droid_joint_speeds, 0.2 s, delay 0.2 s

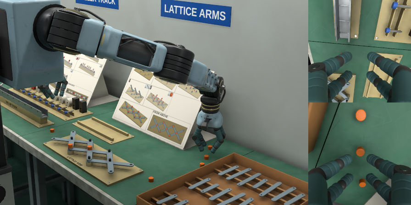R joints 68 36 -95 59 84 -62 -95, 567 -272 40, 6 4 -100, -49 87 1, 22, tips 19 -19 131, 19 19 131, -19 19 131, -19 -19 131. L joints 76 93 -103 127 -100 63 39, 328 335 131, 2 -14 -99, 100 9 1, 23, tips 19 20 131, 19 -20 131, -19 -20 132, -19 20 131. Torso joints 791. Base. Camera -491 -1167 662, 63 70 -32, 74 -67 1

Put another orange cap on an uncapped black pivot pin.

[-0.09, -0.08, 0.00, -0.13, -0.01, 0.08, -0.03, 0.80, 0.000, 0.000, 0.000, 0.000, 0.000, 0.000, 0.000, 0.000, 0.000, 0.000, 0.000, 0.000, 0.00, 0.00, 0.00, 0.00, 0.00, 0.00, 0.00, 0.79, 0.000, 0.000, 0.000, 0.000, 0.000, 0.000, 0.000, 0.000, 0.000, 0.000, 0.000, 0.000, 0.000, 0.000, 0.000, 0.00]
